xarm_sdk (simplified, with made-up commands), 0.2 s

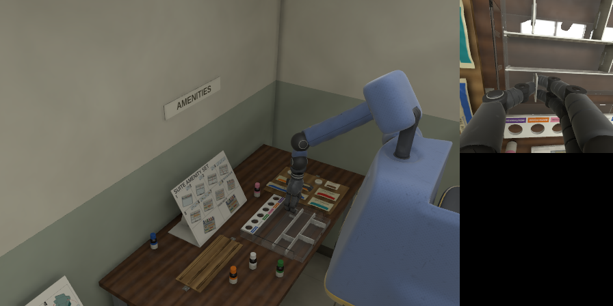R 549 -464 55, 0 8 -100, 0 100 8, 0, tips 0 -11 176, 15 8 178, -15 8 178. Base. Camera -95 1083 1365, 47 -72 -52, -84 -55 0
arm.set_servo_cartesian([549.3, -463.7, 54.9, 175.3, -0.1, 179.9])
arm.set_gripper_position(0)
arm.move_thumb(0.0, -11.2, 175.9)
arm.move_index(15.2, 8.2, 178.2)
arm.move_middle(-15.2, 8.2, 178.1)
base.move(0.0, 0.0, 0.0)

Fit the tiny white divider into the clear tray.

arm.set_servo_cartesian([549.2, -463.2, 51.2, 175.3, 0.0, 179.7])
arm.move_thumb(0.0, 9.7, 165.0)
arm.move_index(15.2, -8.8, 170.2)
arm.move_middle(-15.2, -8.7, 170.1)
